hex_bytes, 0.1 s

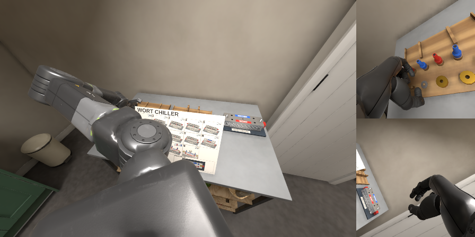R 445 118 72, 14 74 65, -40 -56 72, 14, tips 15 32 124, 24 61 126, 6 62 125, -10 40 66, -21 39 60. L -323 570 628, 1 100 0, 6 0 -100, 18, tips 17 -24 107, 17 -70 108, 6 -44 74, -10 -40 66, -21 -39 60. Base. Head 67 44. Camera 626, -3 71 70, 100 4 0

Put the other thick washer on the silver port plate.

8038007FC800800800DB2800800800800800800800800800800800800800800800804805847800800800D25800800800800800800800800800800800800800800800800800800800800
